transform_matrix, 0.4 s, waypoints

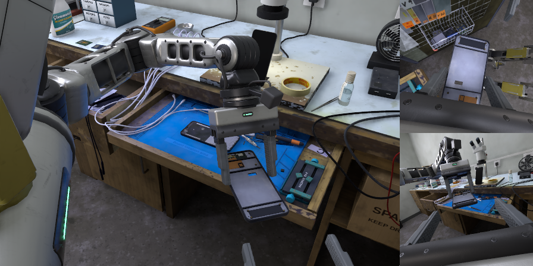R 383 -37 196, 13 99 0, 99 -13 0, 110. L 383 127 189, -1 -51 -86, -100 -2 2, 75. Camera 205 -268 604, 18 78 -61, 97 -23 -1
right matrix: -0.003 0.992 0.126 0.383 -0.003 -0.126 0.992 -0.037 1.000 0.002 0.003 0.196; gripper: 0.110
left matrix: 0.032 -0.999 -0.010 0.383 -0.859 -0.023 -0.512 0.127 0.511 0.025 -0.859 0.189; gripper: 0.075

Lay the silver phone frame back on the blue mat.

right matrix: 0.002 0.992 0.124 0.380 0.001 -0.124 0.992 -0.055 1.000 -0.002 -0.002 0.196
left matrix: 0.166 -0.984 0.059 0.368 -0.843 -0.173 -0.509 0.185 0.511 0.035 -0.859 0.165; gripper: 0.065
